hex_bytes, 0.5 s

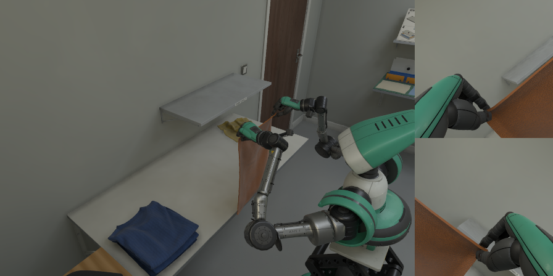R 313 669 1286, -57 77 29, -69 -64 35, 0, tips 14 39 124, 17 51 126, 7 45 63, -10 43 56, -22 42 51. L 139 670 1076, -37 77 52, 45 64 -62, 0, tips 14 -40 125, 16 -53 126, 6 -45 63, -10 -43 56, -22 -41 51. Base. Camera 1170, -1 53 85, 100 2 0

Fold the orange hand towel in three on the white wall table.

80D648A19834805809FFF8008008008008008008008008008008008008008008007F49B5A0D7C57F1802FFB800800800800800800800800800800800800800800800800800800
